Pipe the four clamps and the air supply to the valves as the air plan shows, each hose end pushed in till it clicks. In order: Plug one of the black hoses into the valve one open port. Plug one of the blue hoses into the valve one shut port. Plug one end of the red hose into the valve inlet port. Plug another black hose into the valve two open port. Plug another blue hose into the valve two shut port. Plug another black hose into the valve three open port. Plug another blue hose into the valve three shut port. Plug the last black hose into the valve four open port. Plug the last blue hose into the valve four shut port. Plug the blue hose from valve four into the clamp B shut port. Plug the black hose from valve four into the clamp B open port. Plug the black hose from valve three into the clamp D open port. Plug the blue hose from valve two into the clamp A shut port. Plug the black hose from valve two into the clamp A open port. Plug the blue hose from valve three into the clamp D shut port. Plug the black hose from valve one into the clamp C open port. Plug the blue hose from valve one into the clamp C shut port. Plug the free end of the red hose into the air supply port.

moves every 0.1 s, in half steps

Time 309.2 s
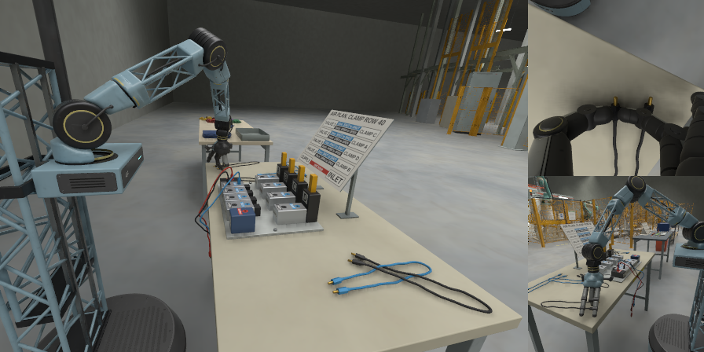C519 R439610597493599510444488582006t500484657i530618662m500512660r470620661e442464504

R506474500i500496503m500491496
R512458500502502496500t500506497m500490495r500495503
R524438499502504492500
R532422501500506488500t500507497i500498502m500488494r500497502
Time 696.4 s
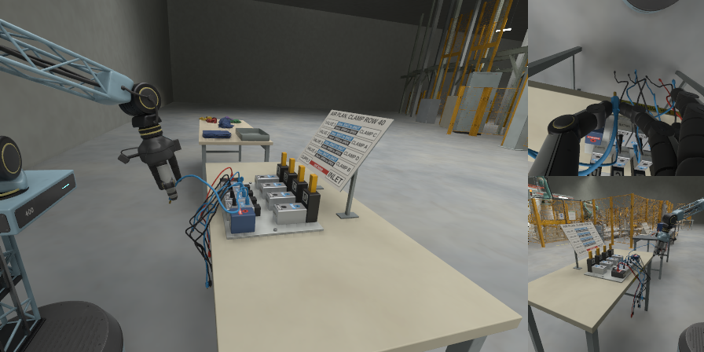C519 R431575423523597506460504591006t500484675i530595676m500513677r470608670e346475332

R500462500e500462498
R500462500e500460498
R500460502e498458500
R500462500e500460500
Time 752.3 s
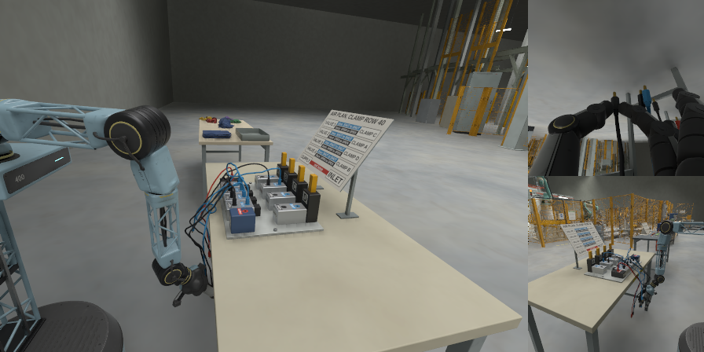C519 R454695448540577550424498565006t500484675i530598675m500513678r470595676e423527399

R491496491
R481492479
R468486468
R457480457e494478466
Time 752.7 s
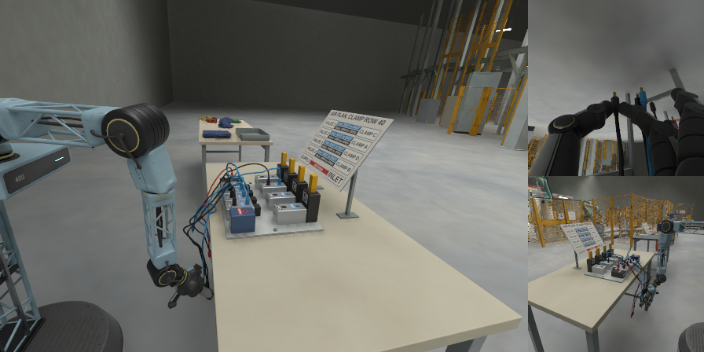C519 R451693445540577550424498565006t500484675i530596676m500513678r470595676e422525397

R446476445e491478456
R444468441498500500500e492462466
R444454443492502503500e493442490
R451436451486504505500e493414512
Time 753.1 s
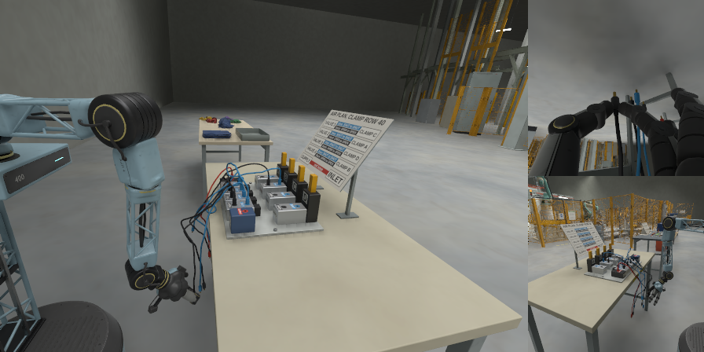C519 R439686432540579547424499565006t500484675i530596676m500513678r470595676e421516391

R457418455483506509500e488392525
R465406460481506513500e478374529
R472402464479504515500e470368536
R474402470481504515500
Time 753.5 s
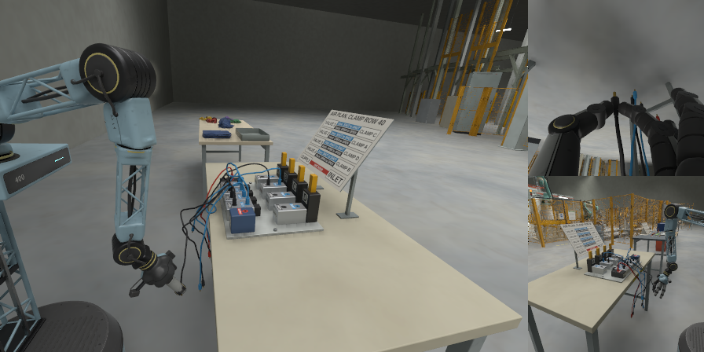C519 R430667423535587534427502568006t500484675i530596676m500513678r470595676e416491397

R476400473481504515500
R476402471481506515500
R478402473481506515500
R482400477483506511500
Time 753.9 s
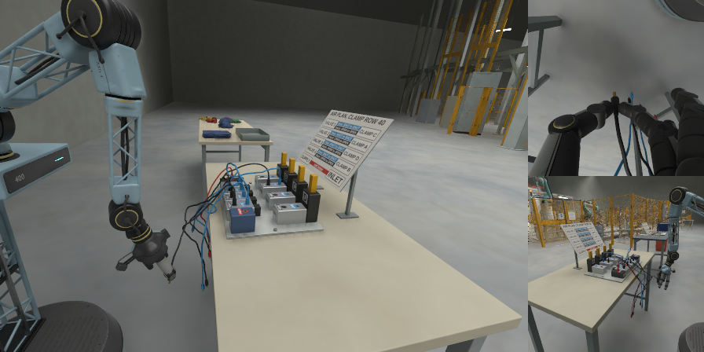C519 R425648417528593523429504571006t500484675i530596676m500513678r470595676e406465405

R489396483483506509500
R495394488484506507500
R504390496486508505500
R512388501488508503500
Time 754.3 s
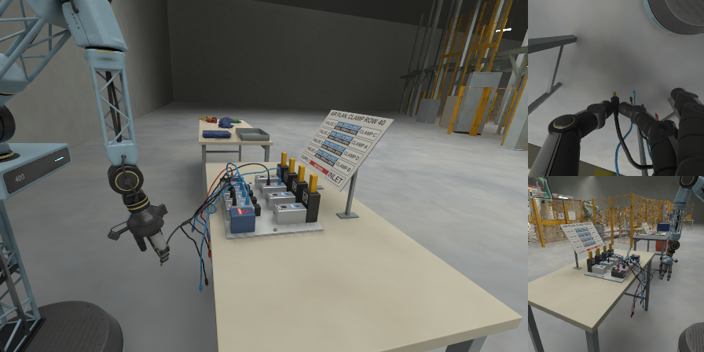C519 R423623413524597510433509574006t500484675i530596676m500513678r470595676e388442410

R516386507490508501500
R521384509492508499500
R525376508494508498500e390426469
R525370510496506500500e386434465
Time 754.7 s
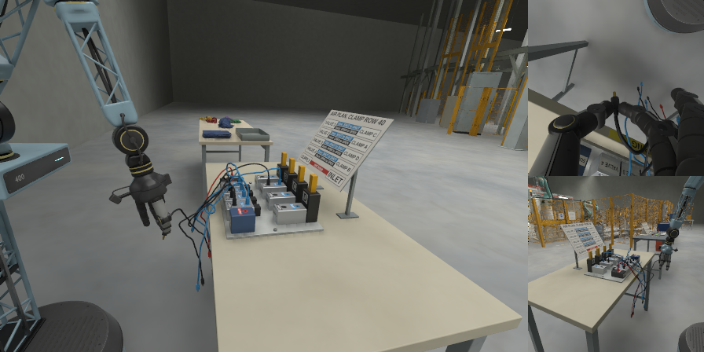C519 R426601414525597503437514576006t500484675i530596676m500513678r470595676e366424408

R525368510500506502500e390442473
R525368512502506504500e399452481
R529372514506504502500e409462484
R533376512508504501500
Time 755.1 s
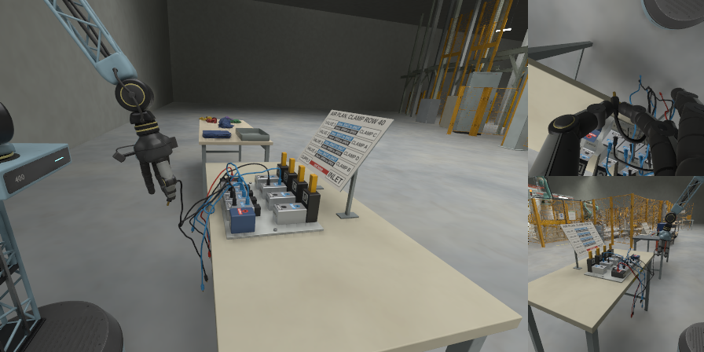C519 R432570417524597502441513579006t500484675i530596676m500513678r470595676e343413404

R547390515512504499500
R568412522516504497500
R592440528518504495500
R612466535517504491500
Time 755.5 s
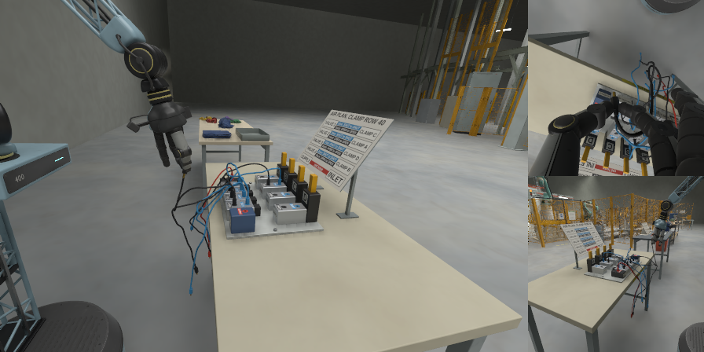C519 R442552420525596509443508582006t500484675i530596676m500513678r470595676e338412401

R625482540515504489500
R629488542517506489500
R629488542517506491500
R631490540517504489500
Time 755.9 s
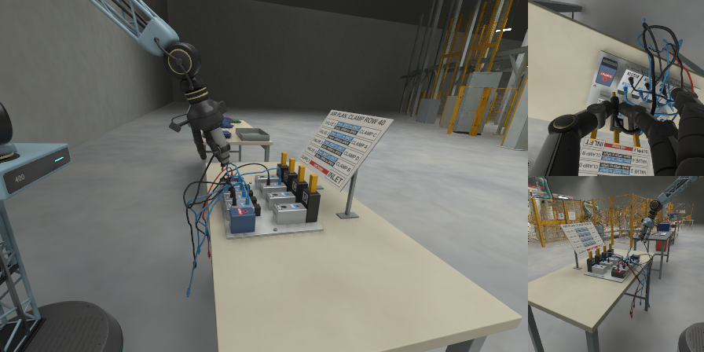C519 R472547430532593520447500585006t500484675i530596676m500513678r470595676e355420396

R629492542519504489500
R625496542519504489500
R614508535517504489500
R600528530515504489500
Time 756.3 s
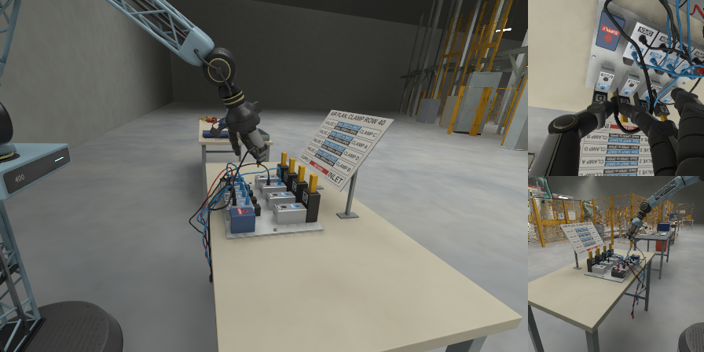C519 R498547438538587530449493586006t500484675i530596676m500513678r470595676e373432391

R580550525513502491500
R563568518510500493500
R551580513506500494500
R541582511
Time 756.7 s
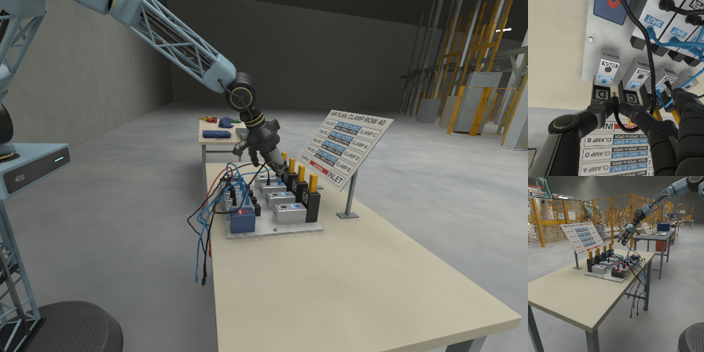C519 R513560442542584535449489585006t500484675i530596676m500513678r470595676e388446388

R533576510
R527568508
R518556505
R512542503
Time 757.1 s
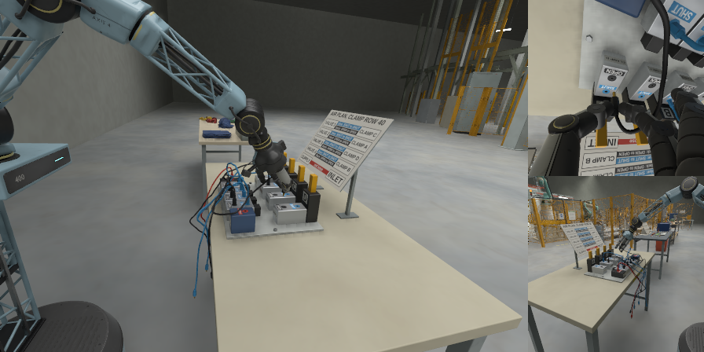C519 R519574444542583536449489585006t500484675i530596676m500513678r470595676e396456388

R506528504e512516507
R502518502e509508507
R502510502
hold
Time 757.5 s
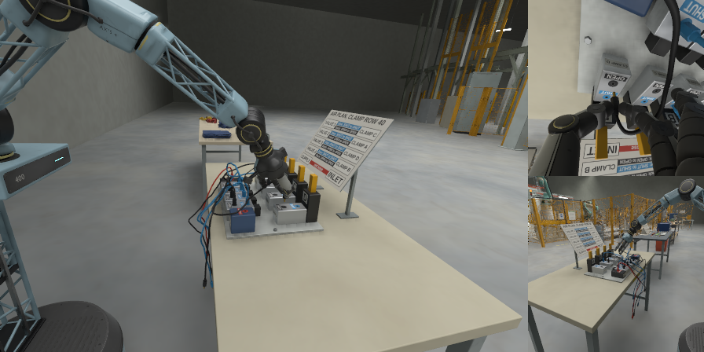C519 R520579444543583536449489585006t500484675i530596676m500513678r470595676e399459389

hold
hold
hold
hold
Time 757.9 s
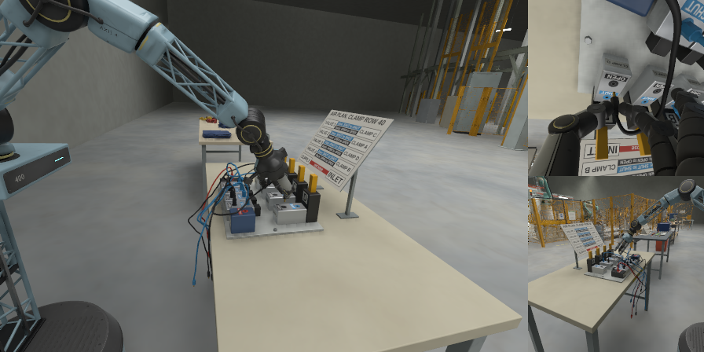C519 R520579444543583536449490585006t500484675i530596676m500513678r470595676e399459389

hold
hold
hold
hold
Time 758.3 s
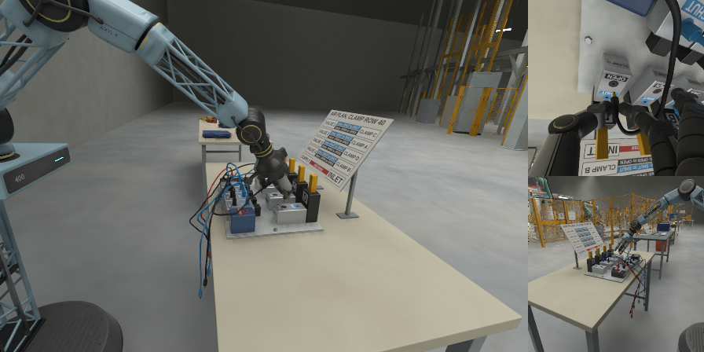C519 R520579444543583536449490585006t500484675i530596676m500513678r470595676e399459389

hold
hold
hold
hold
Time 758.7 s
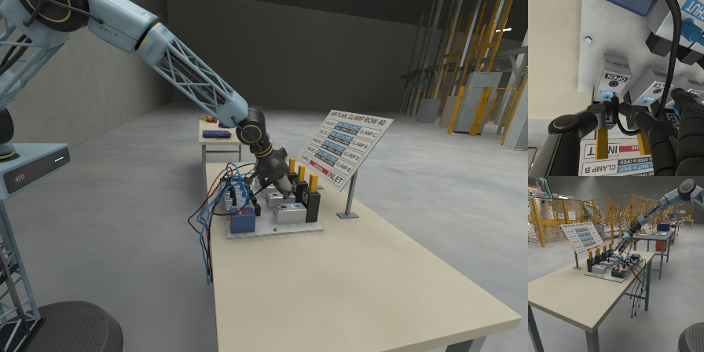C519 R520579444543583536449490585006t500484675i530596676m500513678r470595676e399459389

hold
hold
hold
hold
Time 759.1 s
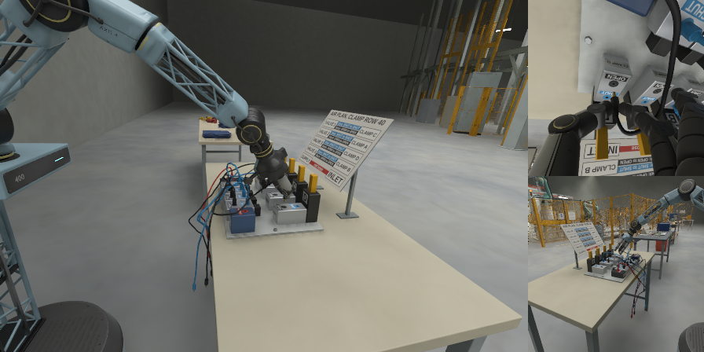C519 R520579444543583536449490585006t500484675i530596676m500513678r470595676e399459389

hold
hold
hold
hold
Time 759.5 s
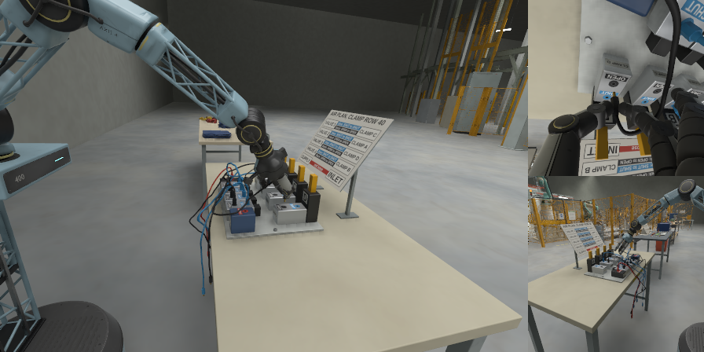C519 R520579444543583536449490585006t500484675i530596676m500513678r470595676e399459389

hold
hold
hold
hold
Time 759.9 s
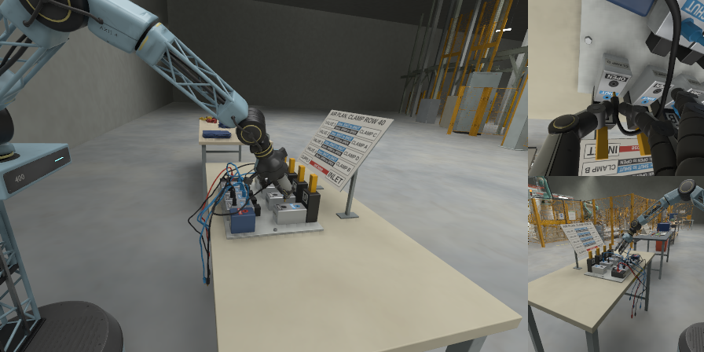C519 R520579444543583536449490585006t500484675i530596676m500513678r470595676e399459389

hold
hold
hold
hold
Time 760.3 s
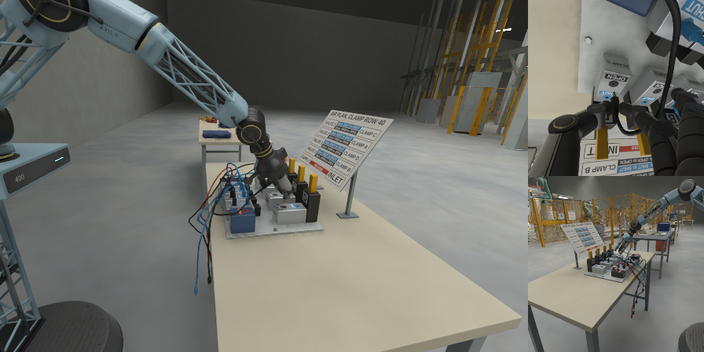C519 R520579444543583536449490585006t500484675i530596676m500513678r470595676e399459389

hold
hold
hold
hold
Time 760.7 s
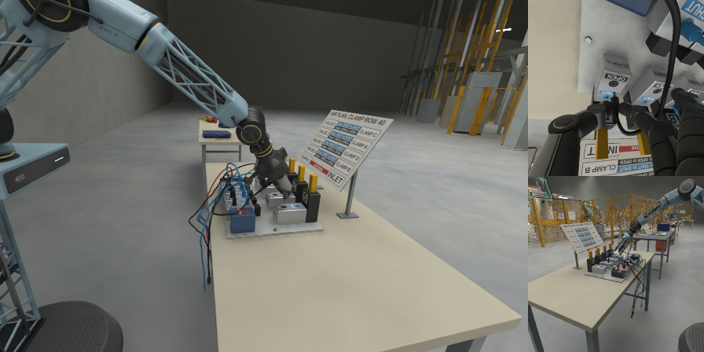C519 R520579444543583536449490585006t500484675i530596676m500513678r470595676e399459389

hold
hold
hold
hold
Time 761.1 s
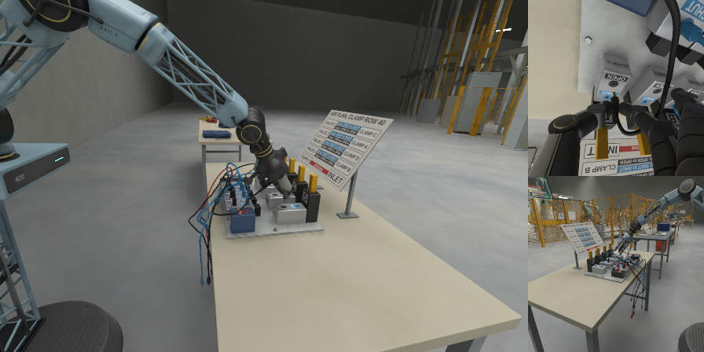C519 R520579444543583536449490585006t500484675i530596676m500513678r470595676e399459389

hold
hold
hold
hold
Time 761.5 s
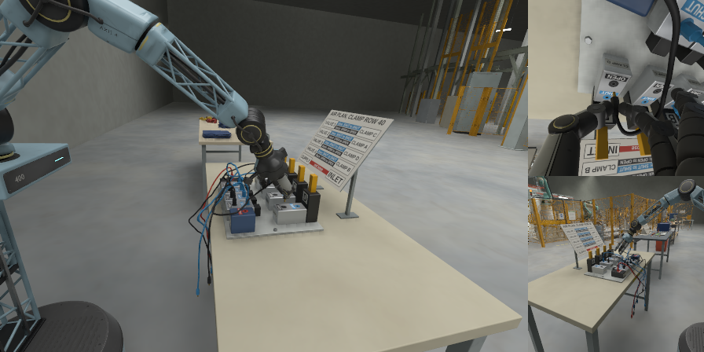C519 R520579444543583536449490585006t500484675i530596676m500513678r470595676e399459389

hold
hold
hold
hold
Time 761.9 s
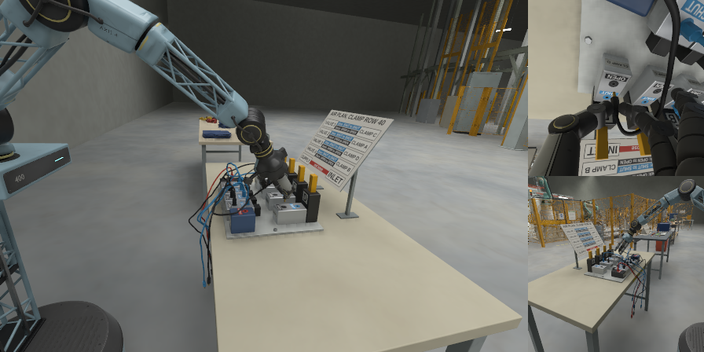C519 R520579444543583536449490585006t500484675i530596676m500513678r470595676e399459389

hold
hold
hold
hold
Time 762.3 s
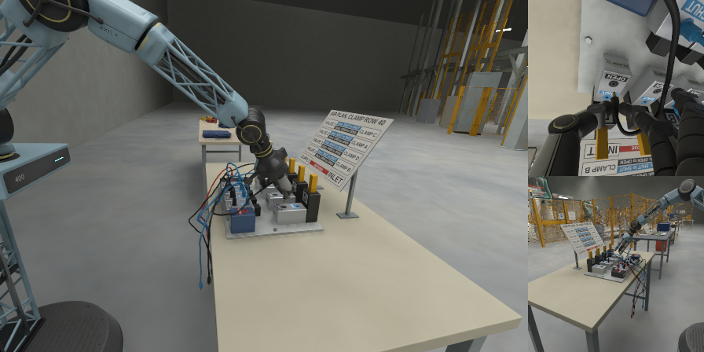C519 R520579444543583536449490585006t500484675i530596676m500513678r470595676e399459389

hold
hold
hold
hold
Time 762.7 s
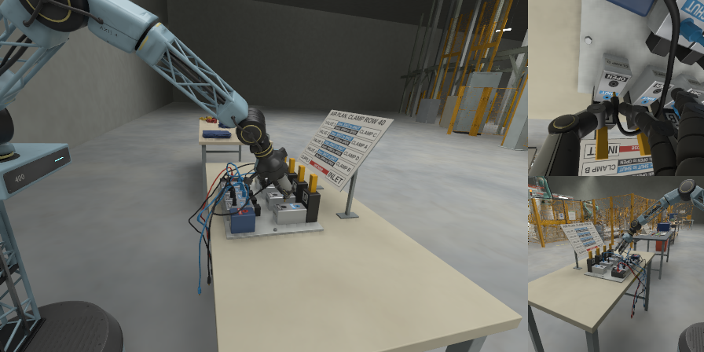C519 R520579444543583536449490585006t500484675i530596676m500513678r470595676e399459389

hold
hold
hold
hold
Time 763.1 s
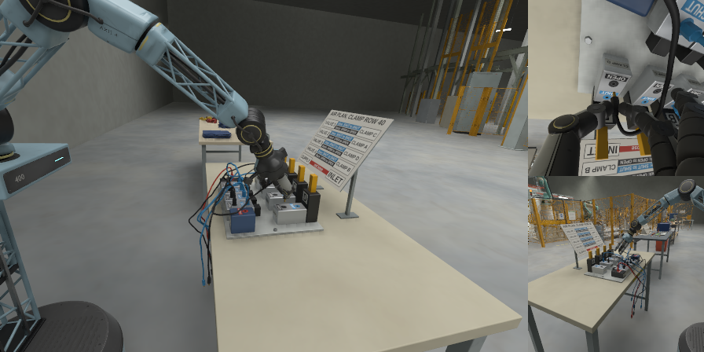C519 R520579444543583536449490585006t500484675i530596676m500513678r470595676e399459389

hold
hold
hold
hold
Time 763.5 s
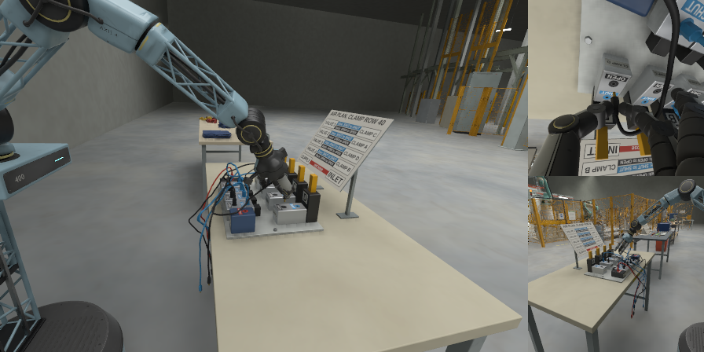C519 R520579444543583536449490585006t500484675i530596676m500513678r470595676e399459389

hold
hold
hold
hold
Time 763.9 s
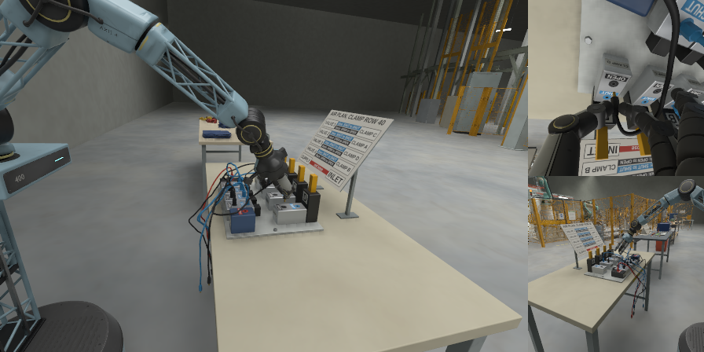C519 R520579444543583536449490585006t500484675i530596676m500513678r470595676e399459389

hold
hold
hold
hold
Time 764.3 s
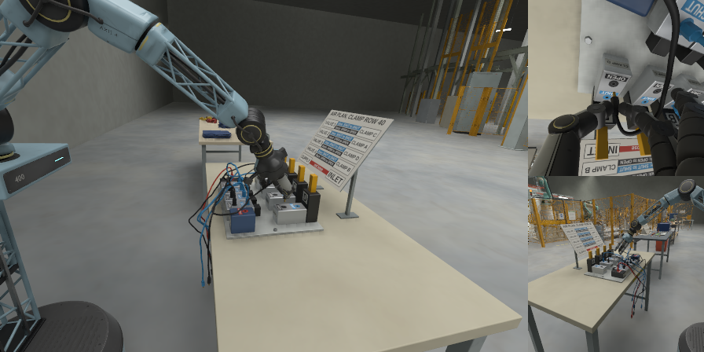C519 R520579444543583536449490585006t500484675i530596676m500513678r470595676e399459389

hold
hold
hold
hold
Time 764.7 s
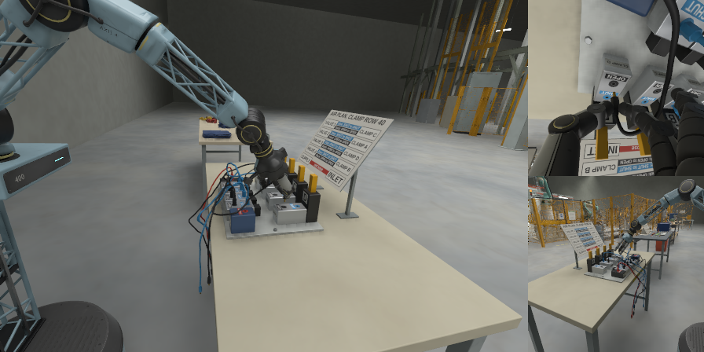C519 R520579444543583536449490585006t500484675i530596676m500513678r470595676e399459389

hold
hold
hold
hold
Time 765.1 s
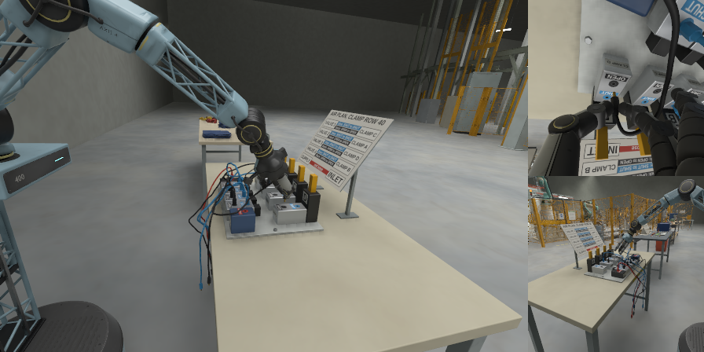C519 R520579444543583536449490585006t500484675i530596676m500513678r470595676e399459389

hold
hold
hold
hold
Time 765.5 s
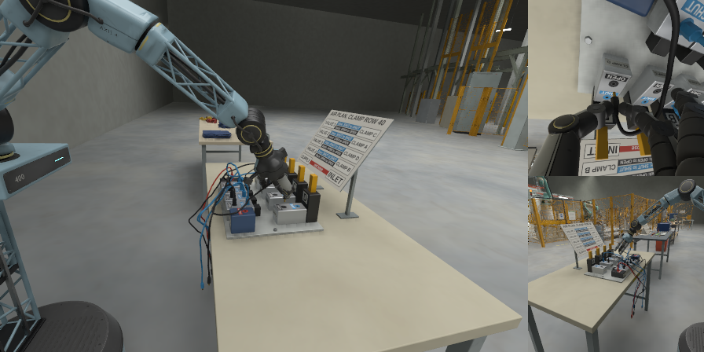C519 R520579444543583536449490585006t500484675i530596676m500513678r470595676e399459389

hold
hold
hold
hold
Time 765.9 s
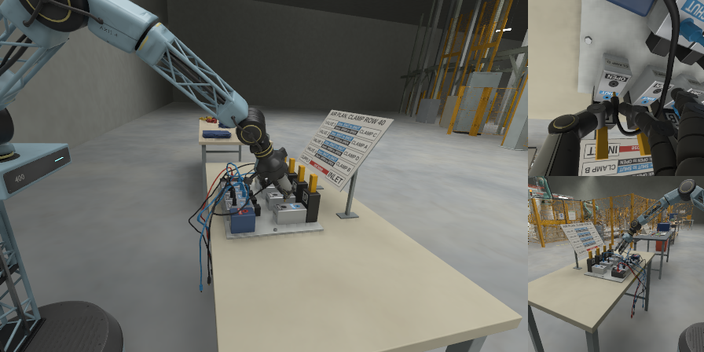C519 R520579444543583536449490585006t500484675i530596676m500513678r470595676e399459389

hold
hold
hold
hold
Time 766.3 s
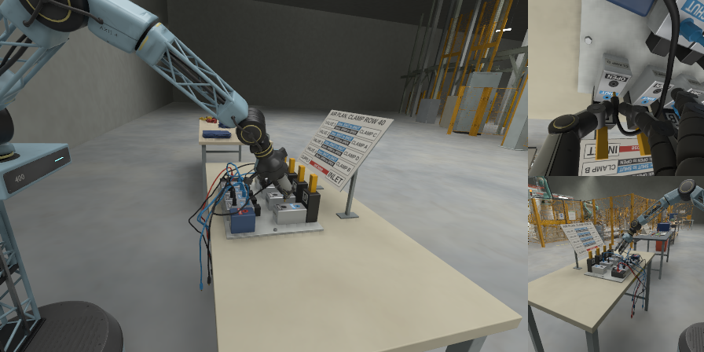C519 R520579444543583536449490585006t500484675i530596676m500513678r470595676e399459389

hold
hold
hold
hold
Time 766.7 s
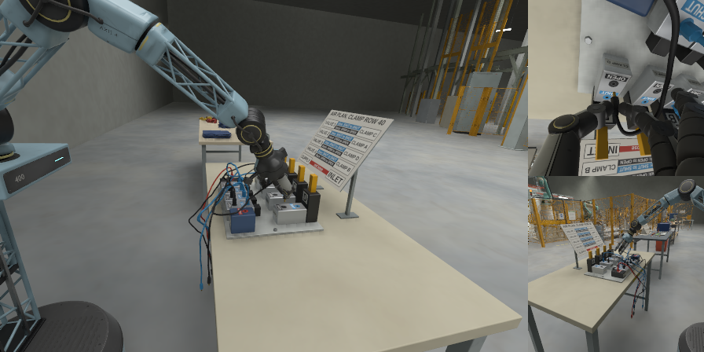C519 R520579444543583536449490585006t500484675i530596676m500513678r470595676e399459389

hold
hold
hold
hold
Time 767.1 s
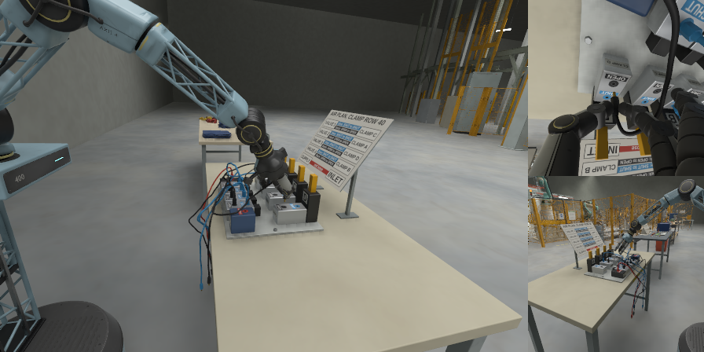C519 R520579444543583536449490585006t500484675i530596676m500513678r470595676e399459389

hold
hold
hold
hold
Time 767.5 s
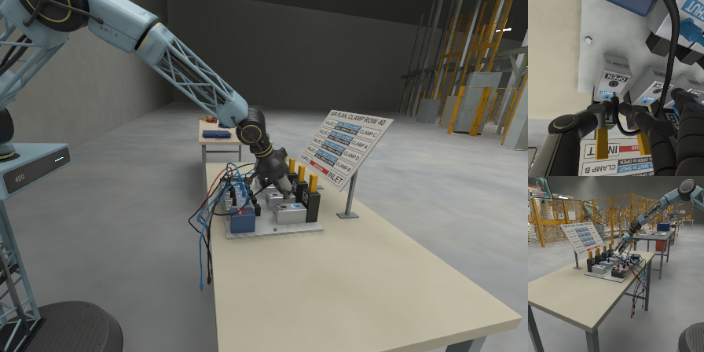C519 R520579444543583536449490585006t500484675i530596676m500513678r470595676e399459389

hold
hold
hold
hold
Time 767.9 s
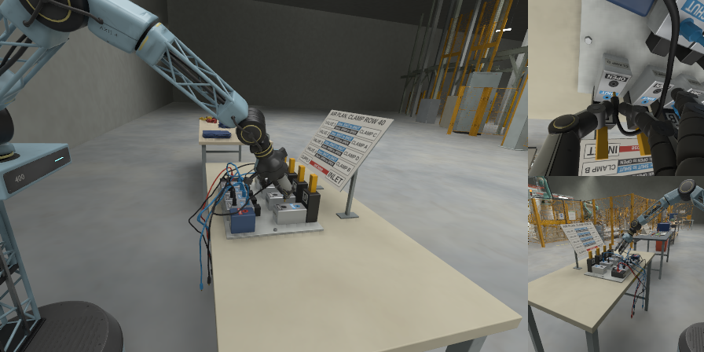C519 R520579444543583536449490585006t500484675i530596676m500513678r470595676e399459389

hold
hold
hold
hold
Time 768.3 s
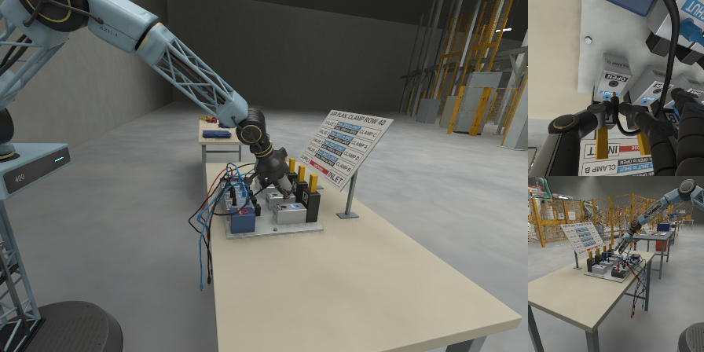C519 R520579444543583536449490585006t500484675i530596676m500513678r470595676e399459389

hold
hold
hold
hold
hold
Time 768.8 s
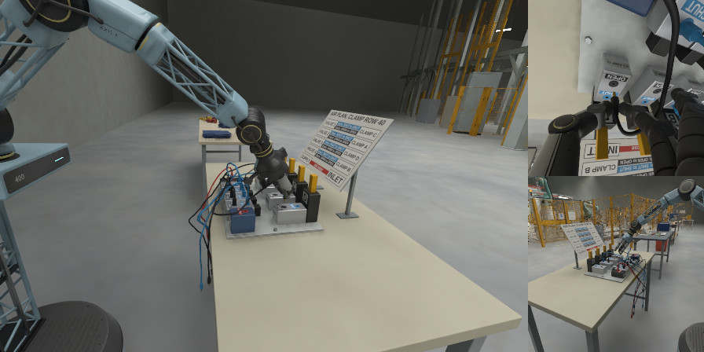C519 R520579444543583536449490585006t500484675i530596676m500513678r470595676e399459389

hold
hold
hold
hold
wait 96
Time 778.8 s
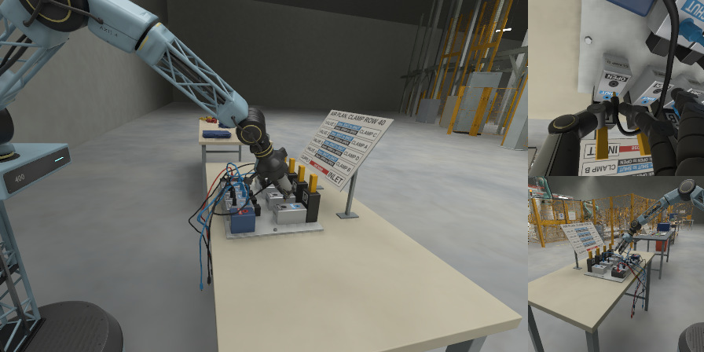C519 R520579444543583536449490585006t500484675i530596676m500513678r470595676e399459389

R496508498502500498500
R492516495
R491520493502500498500
R494518498504500496500
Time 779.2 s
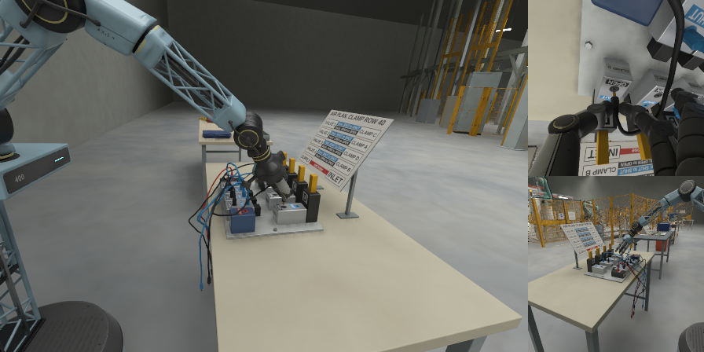C519 R519582443544582537449489585006t500484675i530596676m500513678r470595676e399460387

R498514502
R504510502
R508506505
R506506506
